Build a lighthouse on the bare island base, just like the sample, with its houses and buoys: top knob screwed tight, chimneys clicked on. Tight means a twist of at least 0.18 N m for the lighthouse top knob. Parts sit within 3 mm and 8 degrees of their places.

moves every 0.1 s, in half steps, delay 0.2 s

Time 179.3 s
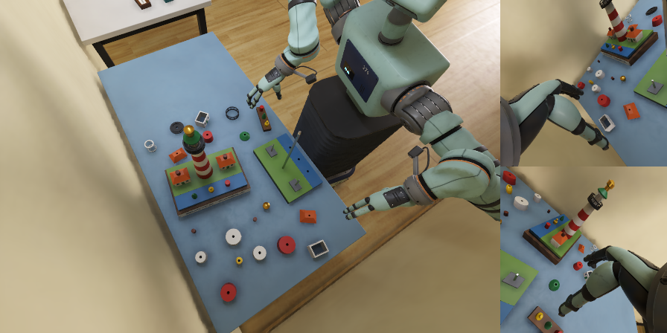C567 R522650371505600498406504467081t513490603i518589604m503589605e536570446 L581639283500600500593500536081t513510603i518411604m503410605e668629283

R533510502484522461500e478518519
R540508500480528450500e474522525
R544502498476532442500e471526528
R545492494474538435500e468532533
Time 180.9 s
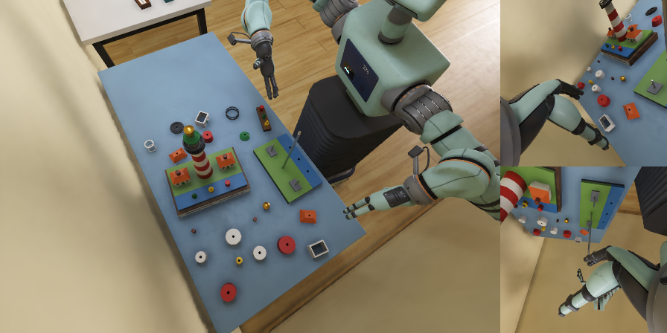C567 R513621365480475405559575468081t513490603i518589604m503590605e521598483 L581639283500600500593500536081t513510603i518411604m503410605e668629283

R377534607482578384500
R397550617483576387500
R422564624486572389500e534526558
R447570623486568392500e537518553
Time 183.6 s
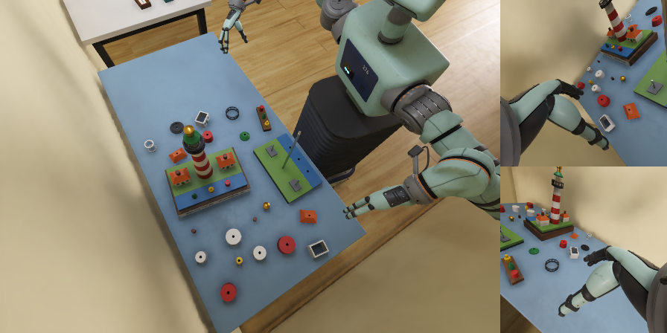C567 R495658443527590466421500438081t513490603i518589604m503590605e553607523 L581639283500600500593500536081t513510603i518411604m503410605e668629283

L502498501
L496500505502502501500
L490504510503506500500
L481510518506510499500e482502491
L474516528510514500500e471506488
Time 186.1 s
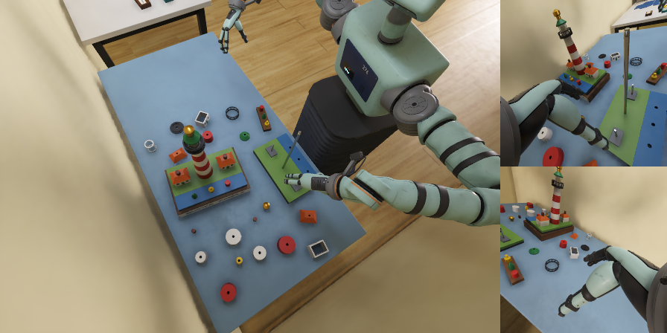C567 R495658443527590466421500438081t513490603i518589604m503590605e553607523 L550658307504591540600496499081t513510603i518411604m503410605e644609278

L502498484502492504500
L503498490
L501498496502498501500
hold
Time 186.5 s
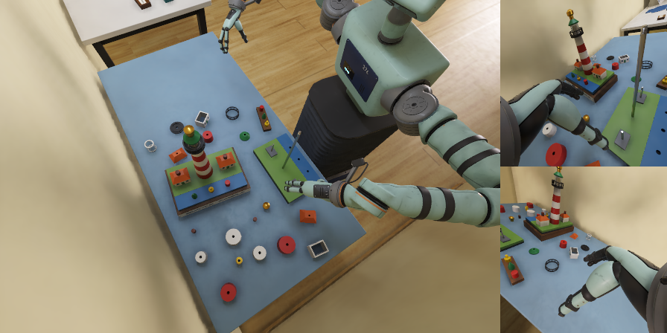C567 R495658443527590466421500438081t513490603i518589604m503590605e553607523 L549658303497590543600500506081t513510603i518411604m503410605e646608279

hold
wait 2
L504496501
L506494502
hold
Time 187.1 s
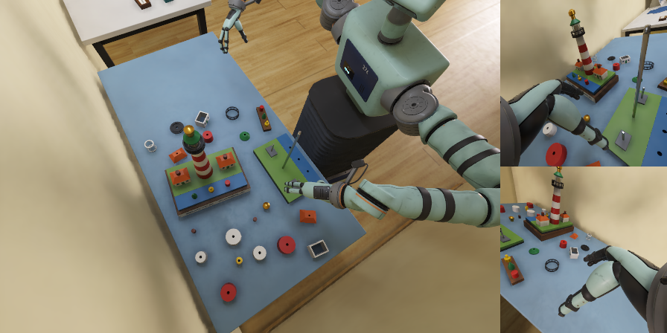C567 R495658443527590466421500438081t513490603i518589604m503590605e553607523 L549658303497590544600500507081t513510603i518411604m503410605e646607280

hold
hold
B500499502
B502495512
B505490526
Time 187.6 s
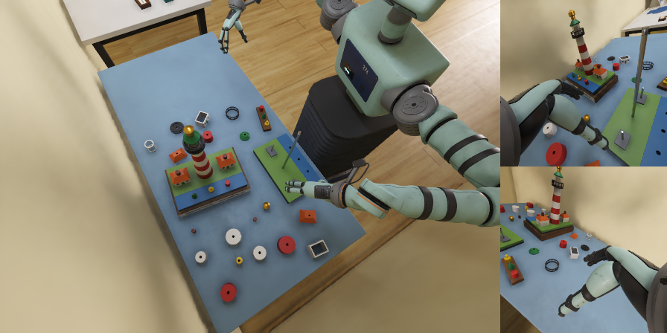C567 R495658443527590466421500438081t513490603i518589604m503590605e553607523 L550658303497590544600500507081t513510603i518411604m503410605e647607280

B507485540
B509480552
B511476562
B512473568
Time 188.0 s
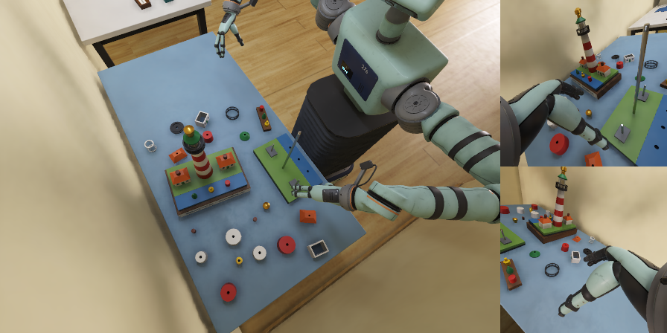C567 R490657435529590468426500432081t513490603i518589604m503590605e542607520 L555658300494590543599500514081t513510603i518411604m503410605e653607284

B513473570
B513474569
B511475564
R504496499 B510478556
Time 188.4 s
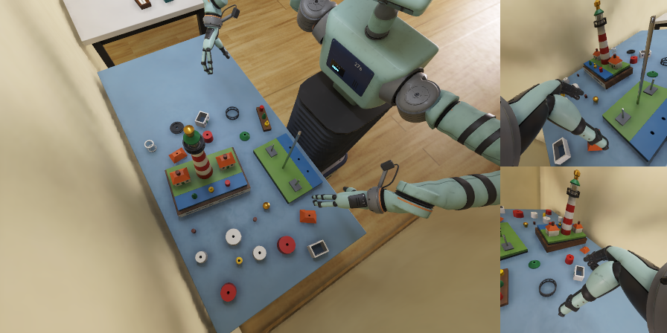C567 R479658415535590474441500419081t513490603i518589604m503590605e513607508 L570658295485590541594500534081t513510603i518411604m503410605e670607300

R505496501500500500500 B508483545
R503496501 B505488531
B503493516
hold
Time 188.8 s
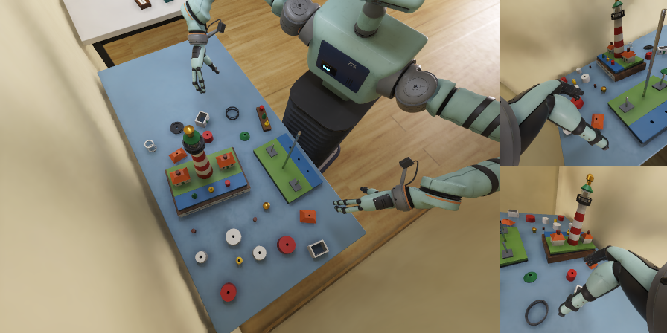C567 R473658396539590481456500410081t513490603i518589604m503590605e491607493 L583658294478590538587500550081t513510603i518411604m503410605e681607315

hold
B500500500
R503494501 L503496501
Re499508498 L501494502e497508499
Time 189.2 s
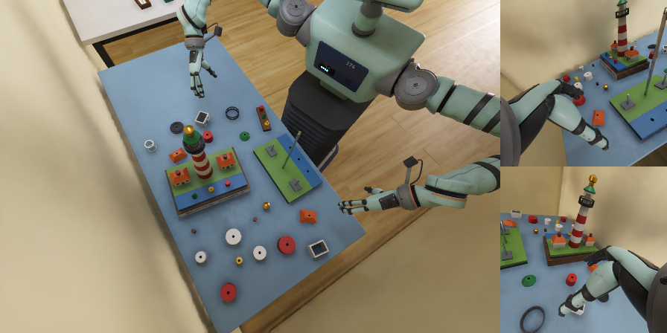C567 R472658393540590482459500409081t513490603i518589604m503590605e487607491 L586658294477590537585500552081t513510603i518411604m503410605e682607318

Re500518500 Le499512503
R501496502e502526499 Le497518504
Re503530501 L501494502e498520505
Re504534500 Le497524508
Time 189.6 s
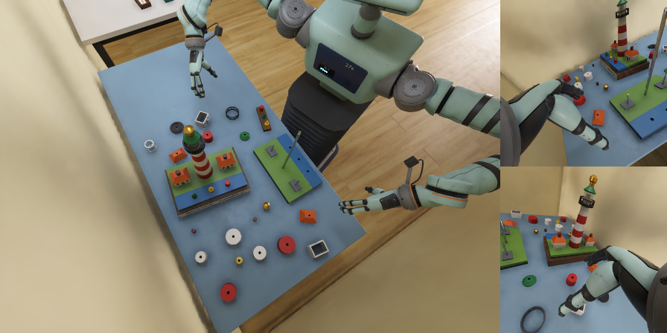C567 R472658393540590482459500409081t513490603i518589604m503590605e487609491 L586658294477590537585500552081t513510603i518411604m503410605e682608319

Re504538498 Le497528508
Re501540497 Le496530506
R501496502e501538497 Le495530504
Re500534496 L503496501e495528503
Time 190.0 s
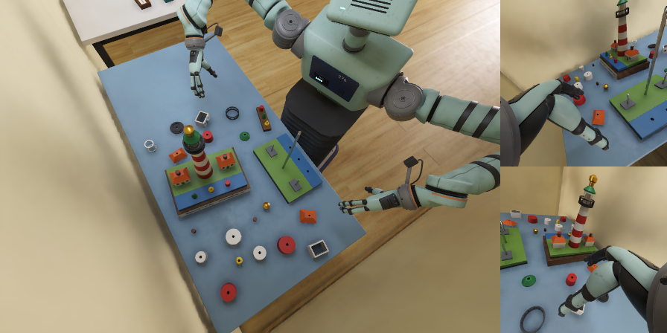C567 R472658392539590482459500409081t513490603i518589604m503590605e488616491 L586658294477590537585500552081t513510603i518411604m503410605e682613321

Re497528495 L503498501e496524500
R501498502e496520495 L501500502e495518498
Re496512495 Le496510495
hold
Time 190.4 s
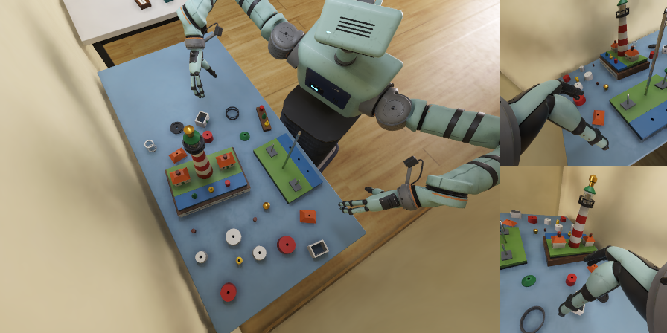C567 R472657392539590482459500409081t513490603i518589604m503590605e489623491 L586657293477590537585500552081t513510603i518411604m503410605e682618323

hold
hold
hold
hold
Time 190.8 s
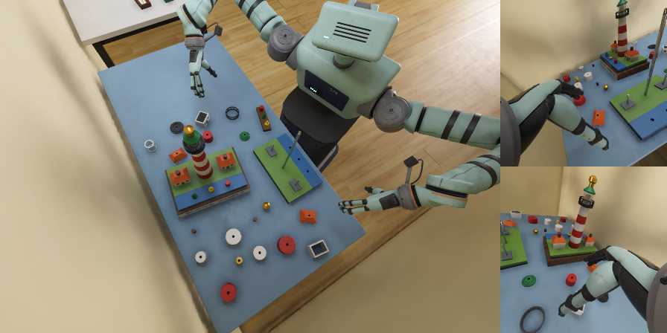C567 R472657393540590482459500409081t513490603i518589604m503590605e489624491 L586657294477590537585500552081t513510603i518411604m503410605e681619323

E490497
E465489
E432479
E405471
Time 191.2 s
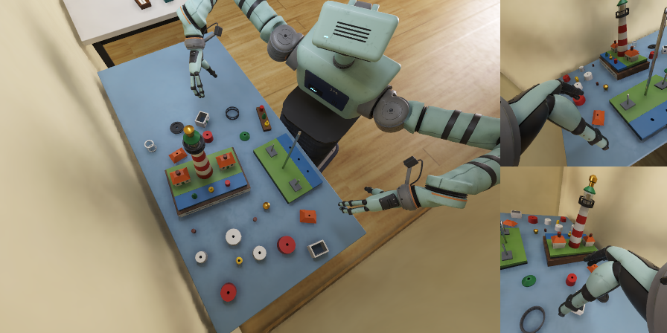C567 R472658392540590482459500409081t513490603i518589604m503590605e489624491 L585658293477590537585500552081t513510603i518411604m503410605e681619323

E395468
E406472
E435480
hold
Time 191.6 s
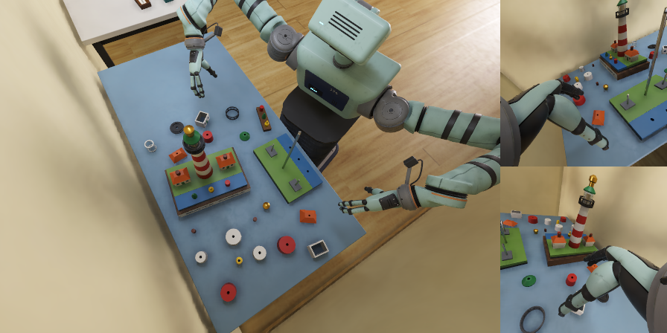C567 R472658393540590482459500409081t513490603i518589604m503590605e489624491 L585658294477590537585500552081t513510603i518411604m503410605e681619323

hold
hold
hold
hold
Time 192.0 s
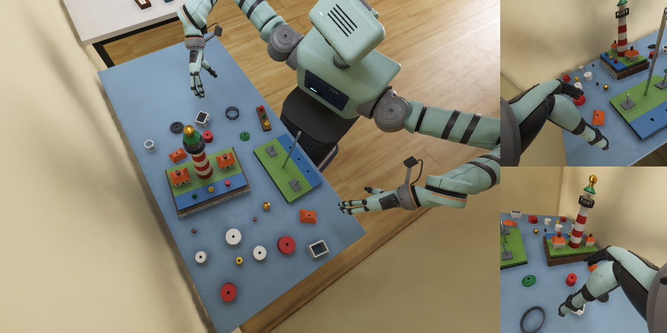C567 R472658393540590482459500409081t513490603i518589604m503590605e489624491 L585658294477590537585500552081t513510603i518411604m503410605e681619323

hold
R493516500501498503500t500501500i500499500m500499500
R481538496503496507500t500505501i500497501m500498500
R469558493505494510500t500502500i500499500
R460574492506490513500t500508502i500494502m500498501
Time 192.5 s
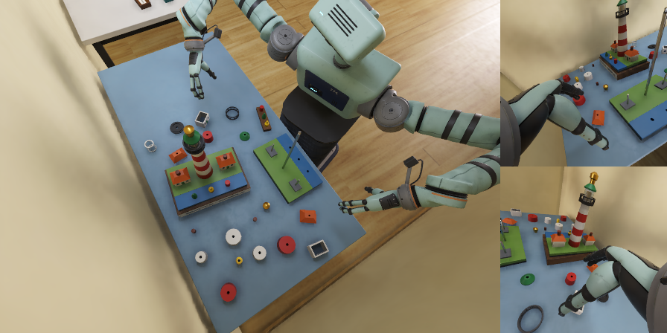C567 R471660392538591483460500408081t513490603i518588605m503589605e489625490 L586658294477590537585500552081t513510603i518411604m503410605e681619323

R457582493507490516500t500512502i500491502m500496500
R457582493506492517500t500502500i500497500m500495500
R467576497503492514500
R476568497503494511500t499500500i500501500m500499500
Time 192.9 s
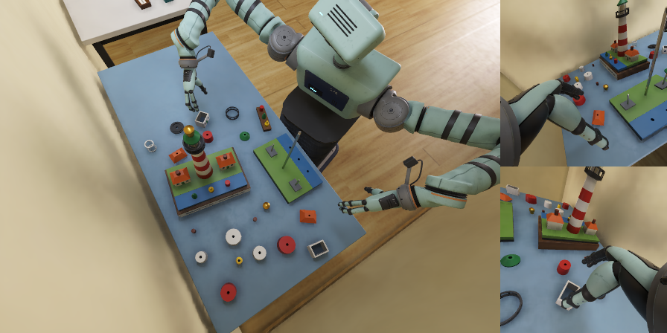C567 R461680390529595490467501406069t513501605i518580606m503585605e482628484 L585658293477590537585500552081t513510603i518411604m503410605e681619323

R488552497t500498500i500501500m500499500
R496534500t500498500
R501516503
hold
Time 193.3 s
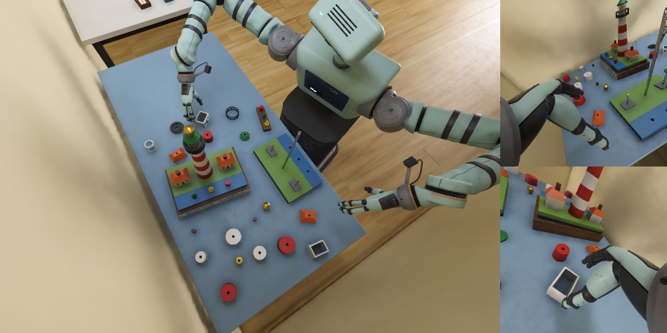C567 R457692389525596492470500405073t512497605i518582606m503583605e478631481 L585658294477590537585500552081t513510603i518411604m503410605e681619323

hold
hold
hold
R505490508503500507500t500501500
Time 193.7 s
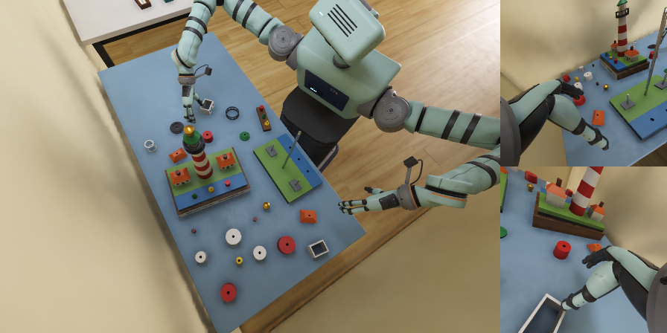C567 R457693389525597492470500405074t513496605i518583606m503583605e478631481 L586658294477590537585500552081t513510603i518411604m503410605e681619323

R509484517503500514500t500508501i500496501m500497500
R514478527507498520500t500504500i500496500m500495500 L503496502
R517474534510498527500t500503500m500495500
R515484533509498524500t500501499i500499499m500496500
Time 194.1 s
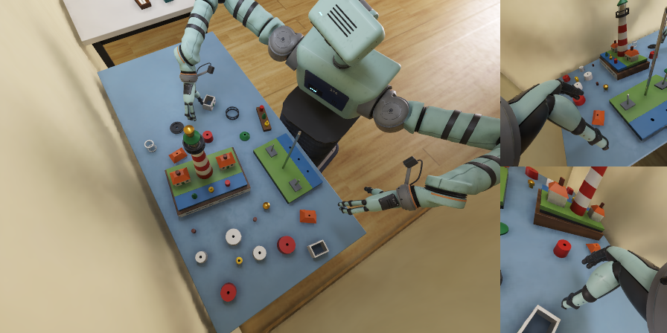C567 R458691392518598494470500405069t513500605i518581606m503581605e480630483 L585658293477590537585500552081t513510603i518411604m503410605e681619323

R512502526508498519500t500502499i500498499
R507516516504500512500t500503500i500499500m500498500
R501520505t500513500i500492500m500495499
R501512503t500500501i500499500m500499500
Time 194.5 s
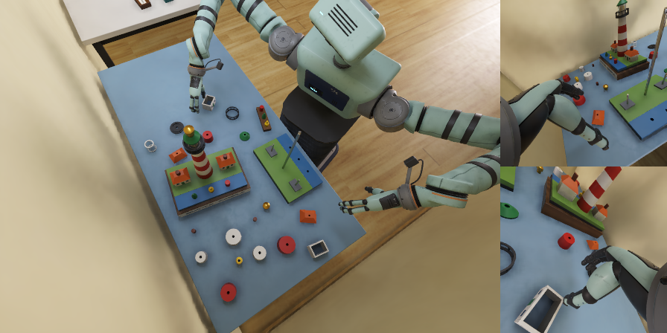C567 R460690398501600500471500404062t513502604i518577605m504576605e486625488 L586658294477590537585500552081t513510603i518411604m503410605e681619323

Rt500497500m500501500
R502498501
hold
hold
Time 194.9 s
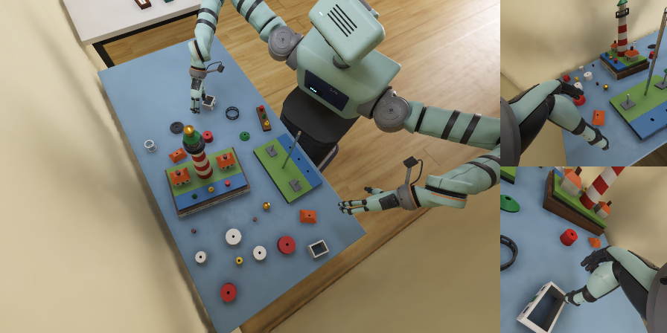C567 R460693399500600500471500404058t513504605i518575605m504575605e486626488 L585658294477590537585500552081t513510603i518411604m503410605e681619323

R503492514497498493500t500498500i500502500m500502500
R506486529497498486500t500497500i500503500m500504500
R507478539495500481500t500496500i500504500m500504500
R507478544493500477500m500503500
R508488542491498476500t500496500i500504500m500504500
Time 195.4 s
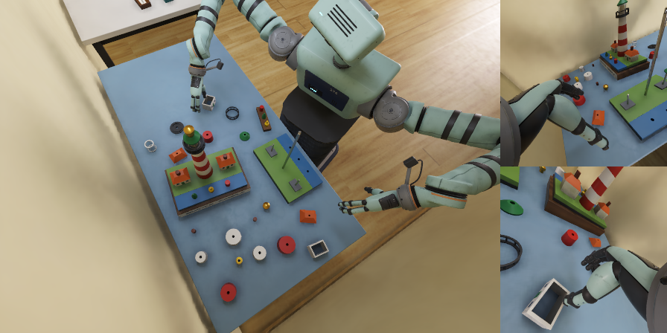C567 R460692401505600499472501404064t512501605i518577605m504577605e488624490 L585658293477590537585500552081t513510603i518411604m503410605e681619323

R507498539492498479500
R504512524495498485500
R504522509
R501516503
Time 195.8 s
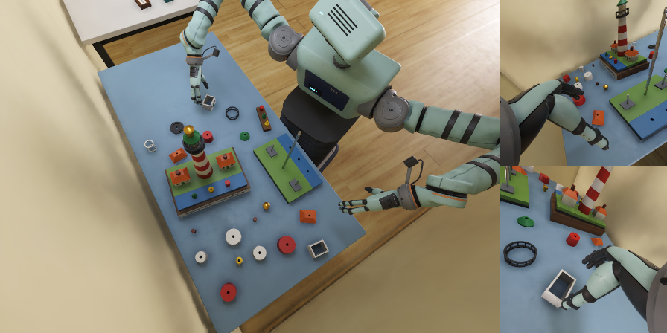C567 R462689410522597494472500404073t512497605i518582605m504582605e494623494 L586658294477590537585500552081t513510603i518411604m503410605e681619323

hold
hold
hold
hold
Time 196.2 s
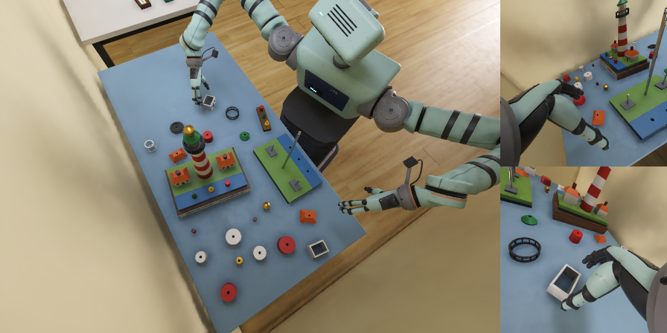C567 R462693411525597493473500404074t512496605i518583605m503583605e493624494 L585658294477590537585500552081t513510603i518411604m503410605e681619323

R510514499t500502500i500497500m500497500
R518532497500502500500i500498500m500499500
R519534495t500507501i500495501m500497500
R514526497t500503500i500496500m500496500
R510514499t500507500i500491500m500490500
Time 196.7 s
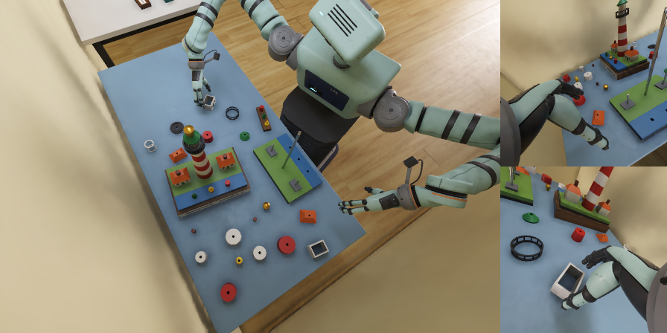C567 R464697411525597493472500404071t513497605i518580605m504581605e492624494 L586658294477590537585500552081t513510603i518411604m503410605e681619323

R504506500t500508499i500491499m500489500
Rt500508499i500497499m500495500
Rt500502500i500497500m500497500
Rt500502500i500496500
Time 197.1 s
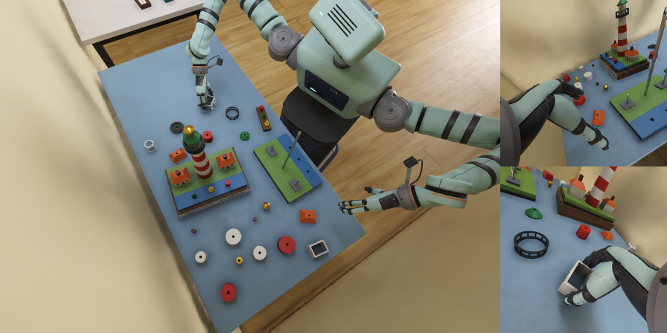C567 R466701410525597493472500404054t513505605i518572605m504572605e491625493 L586658294477590537585500552081t513510603i518411604m503410605e681619323

Rt500508500i500492500m500496500
Rt501516499i500489499m500495499
Rm500495499
Rt501517498i499489499m500493499
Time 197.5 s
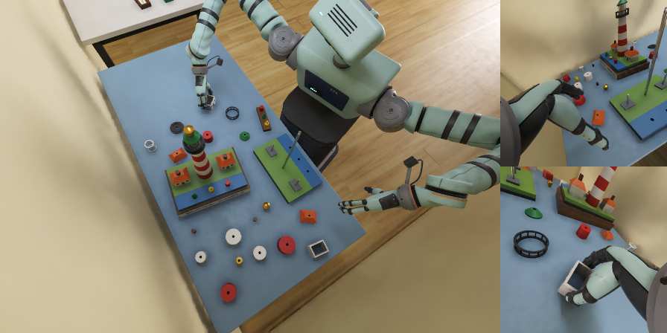C567 R466701410525597493472500404051t513506605i518569605m504570605e491625493 L586658294477590537585500552081t513510603i518411604m503410605e681619323

hold
hold
Ri500488499
hold
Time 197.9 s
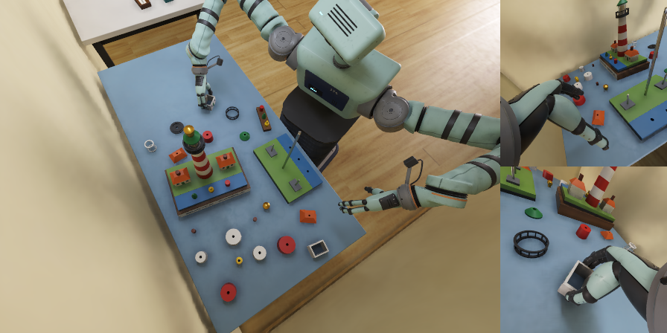C567 R466701410525597493472500404049t513507605i517569605m503569605e491625493 L586658294477590537585500552081t513510603i518411604m503410605e681619323

R502492501
R502476501
R503454499e511500509
R516432489500494500500
R533422473500488500500
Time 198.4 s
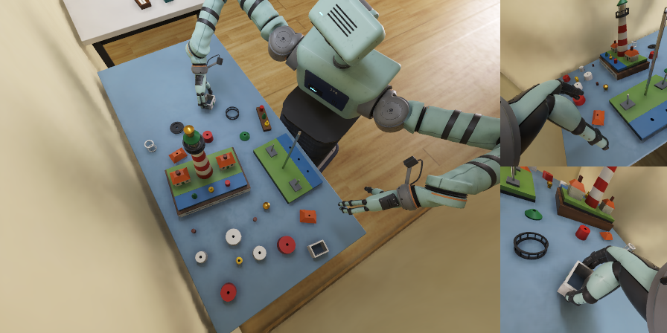C567 R466699410525597493472500404049t513507604i518568605m503569605e492624493 L585658294477590537585500552081t513510603i518411604m503410605e681619323

R555440451498480499500
R570464435499474497500
R576478429501472498500
R579482426498472499500
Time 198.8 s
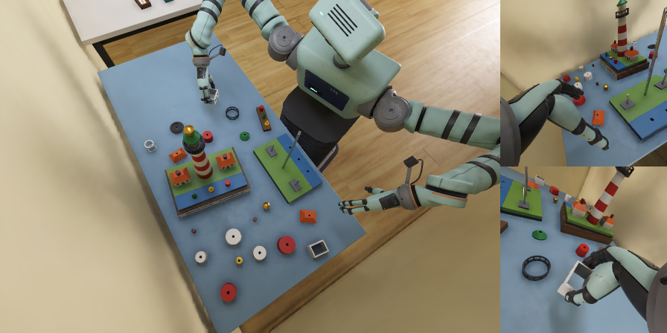C567 R473685404525597495481500402049t513507604i518568605m503569605e493624494 L586658294477590537585500552081t513510603i518411604m503410605e681619323

R581480427498470499500
R581480427499470497500
R581482427499472497500
R580482429498472499500e441530399
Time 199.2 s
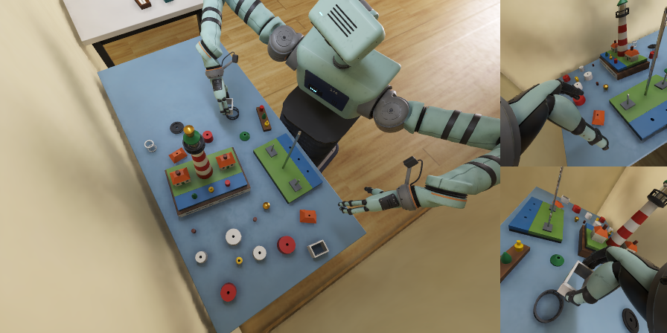C567 R490681388526597502503501400049t513507604i518568605m503569605e481628483 L585658293477590537585500552081t513510603i518411604m503410605e681619323

R580480429498470499500e449524390
R581480427498470499500e459520378
R579482426499472497500
R578482428499472497500
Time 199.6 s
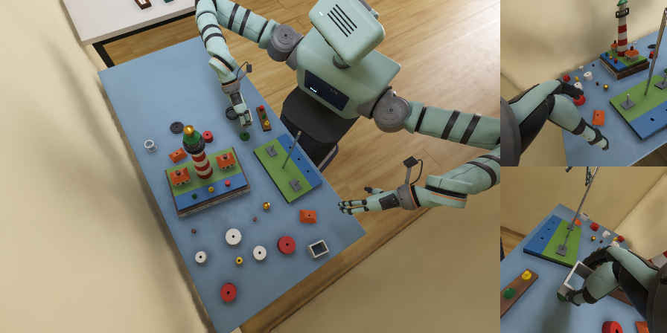C567 R508678373526596508525501403049t513507604i518568605m503569605e469635462 L585658293477590537585500552081t513510603i518411604m503410605e681619323

R579484431498472499500
R573494437498476499500
R548524459498484499500
R522552483498492499500
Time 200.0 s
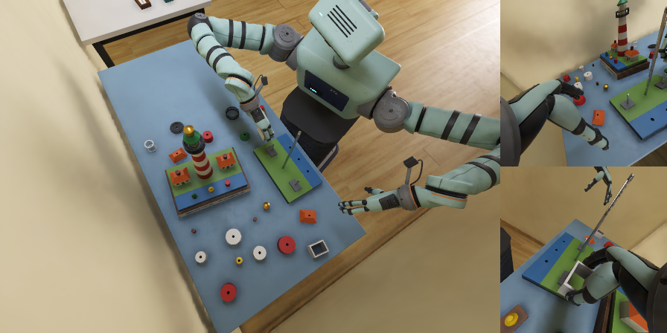C567 R526674357524596514546502411049t513507604i518568605m503569605e466637433 L586658293477590537585500552081t513510603i518411604m503410605e681619323

R505562496
R499560502
R501548503
R501536503
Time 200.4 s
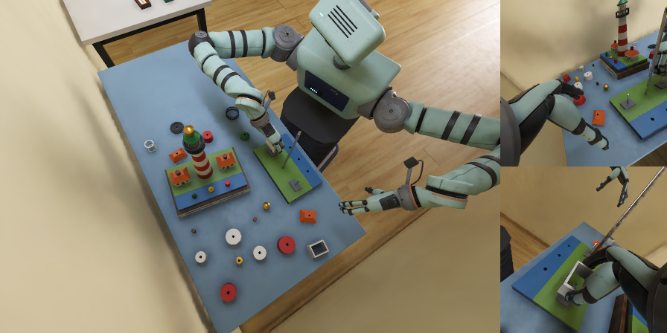C567 R533684351523596516553501415049t513507604i518568605m503569605e467644422 L586658293477590537585500552081t513510603i518411604m503410605e681619323

R501518503
R501504503
hold
hold
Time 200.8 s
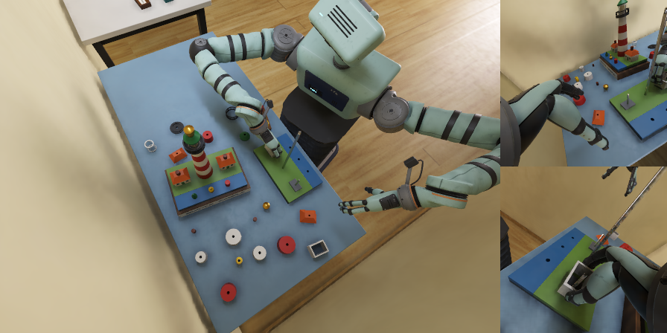C567 R533692351523596516553501415049t513507604i518568605m503569605e466649422 L586658293477590537585500552081t513510603i518411604m503410605e681619323

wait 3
R496502502498498499500
R493506503
R496508502e499502502
R499508502
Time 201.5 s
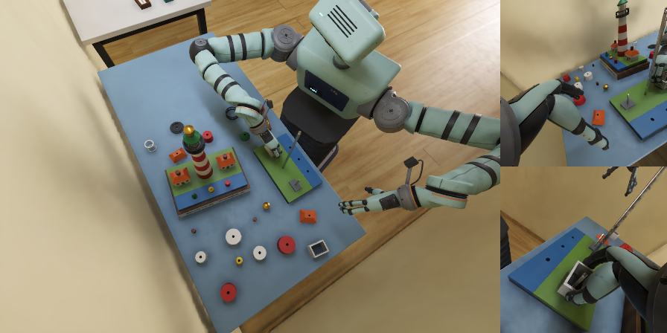C567 R533693351523596515553500415049t513507604i518568605m503569605e466650423 L586658293477590537585500552081t513510603i518411604m503410605e681619323

R501506503
R501506503
R501504503
hold
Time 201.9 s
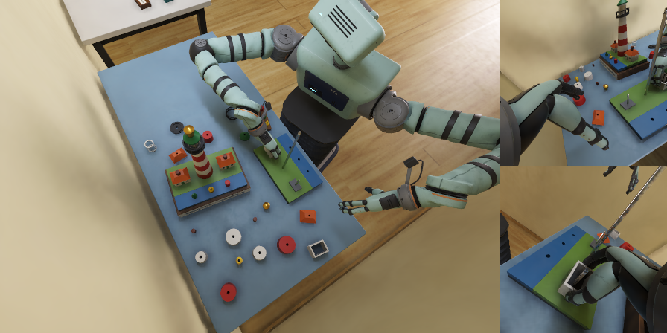C567 R532695351524596515553500415049t513507604i518568605m503569605e466650423 L586658293477590537585500552081t513510603i518411604m503410605e681619323

hold
R499496502t500513499i500492499m500495499
Rt500504500i500497500m500498500
R501496503t500499500i500501500m500501500
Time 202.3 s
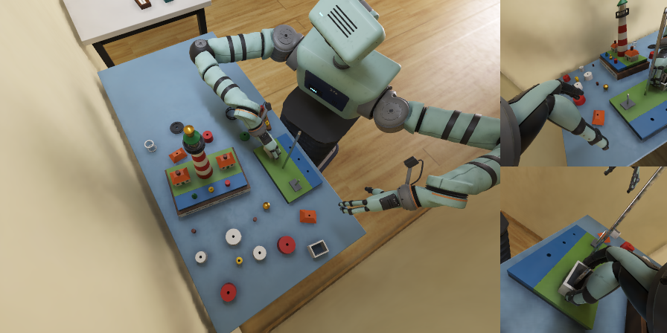C567 R532696351524596515553500415049t513507604i518568605m504569605e466651423 L586658293477590537585500552081t513510603i518411604m503410605e681619323

Rt500499500i500501500
R501496503t500499500i500502500m500502500
Rt500498500i500502500m500503500
Rt500495500i500507500m500507500
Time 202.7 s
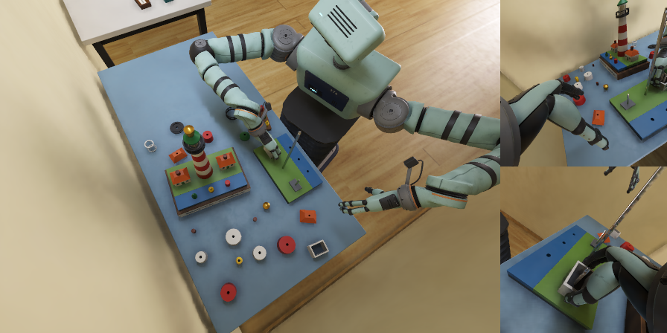C567 R532696351524596515553500415053t513505604i518570605m503570605e466650423 L586658293477590537585500552081t513510603i518411604m503410605e681619323

R499494502t500493500i500509500m500508500
R494480499t500495500
R484466495t500499500i500502500
R468458499500496500500i500501500
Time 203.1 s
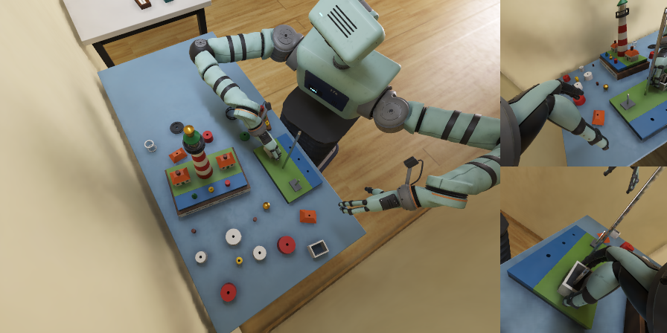C567 R532695351524596515553500415066t513499605i518578606m503578605e466650423 L586658293477590537585500552081t513510603i518411604m503410605e681619323

R449456507499492502500
R428468520496486502500i500499500
R410480530495482504500t500501500m500499500
R402486532496482507500t500504500i500498500
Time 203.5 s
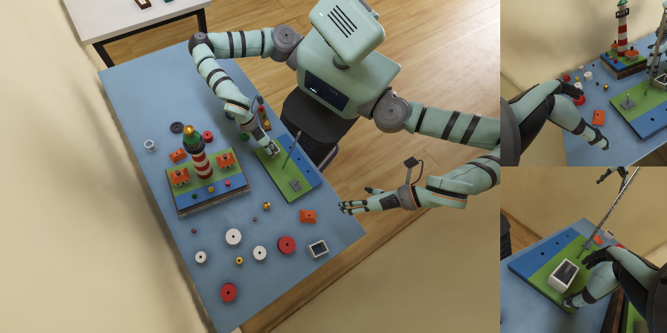C567 R523686351522596515557500418068t513499605i518580606m503579605e466647426 L586658293477590537585500552081t513510603i518411604m503410605e681619323

R402488532495482509500t500501500
R403490530495482509500t500504500i500498500m500498500
R401492529492484509500t499500500i500501500m500499500
R399494528491486511500i499500500
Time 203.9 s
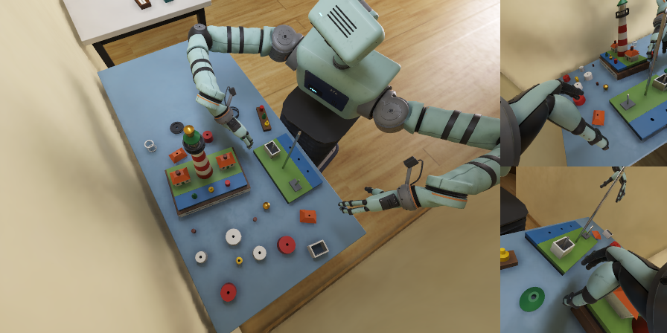C567 R501684357516598514568499426064t513502605i518578605m503578605e464647437 L586658293477590537585500552081t513510603i518411604m503410605e681619323

R398498525490488513500t499500500
R397500520489492514500t501500500i500499500m500499500e501498510
R397502513489494514500t500501500i500498500
R400506500491498511500t500504500
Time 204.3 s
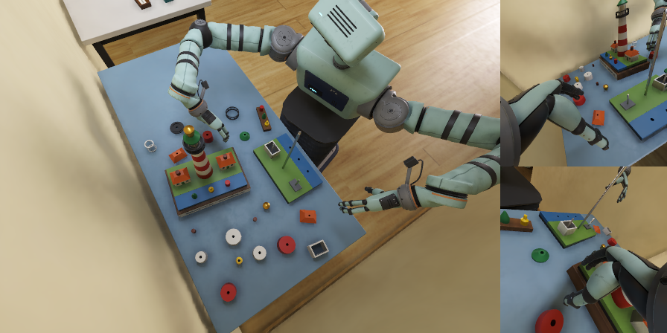C567 R475683362506600506575499434063t512502605i517578605m503577605e464647444 L586658293477590537585500552081t513510603i518411604m503410605e681619323

R400510484492504509500t500501500i500499500m500498500 L502498501
R404512466496510507500t500503500i500499500
R412516452499516506500t500499500
R422516444500520504500
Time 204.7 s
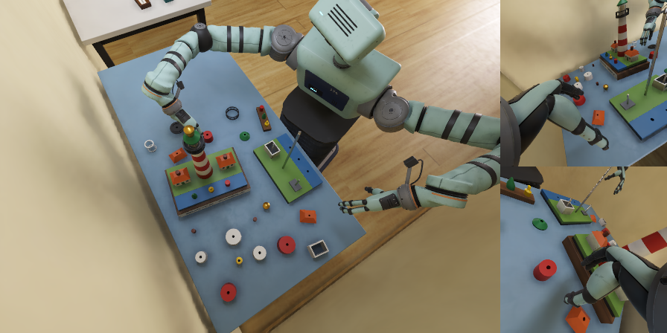C567 R455685359501600500575499434059t513504605i517576605m503576605e464649440 L586658293477590537585500552081t513510603i518411604m503410605e681619323

R432516443501522503500t500499500e521518391
R451522454501518503500e525520403
R471530471501512503500e525514424
R486530485i500499500e518510450
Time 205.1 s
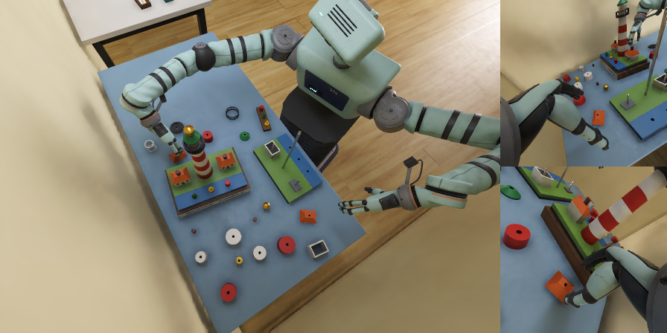C567 R439689346501600499565499424059t512504605i517575605m503575605e467652420 L586658293477590537585500552081t513510603i518411604m503410605e681619323

R496526495501504503500
R500516500
hold
hold
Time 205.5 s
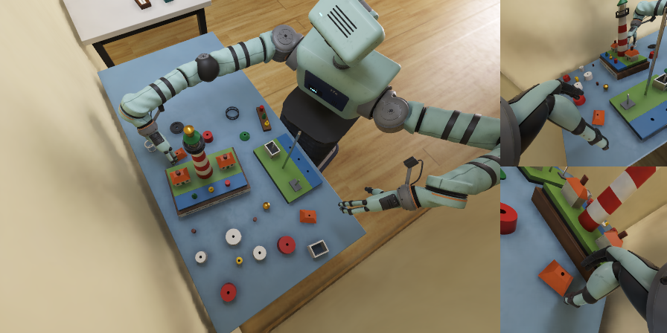C567 R435696343501600500561499421059t512504605i517575605m503575605e470655410 L586658293477590537585500552081t513510603i518411604m503410605e681619323

hold
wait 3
R504496505
R506496506
hold
